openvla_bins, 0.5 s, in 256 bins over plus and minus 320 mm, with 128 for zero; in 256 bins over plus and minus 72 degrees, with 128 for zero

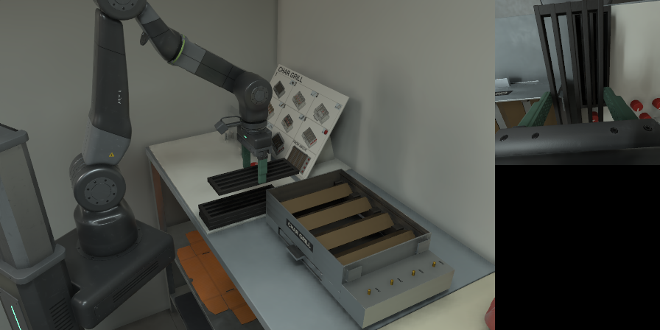R 18 15 1175, 2 87 49, -44 -44 79, 80. Base. Camera 1603, -2 -87 -48

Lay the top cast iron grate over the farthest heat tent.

162 140 102 128 128 127 162 128 128 128
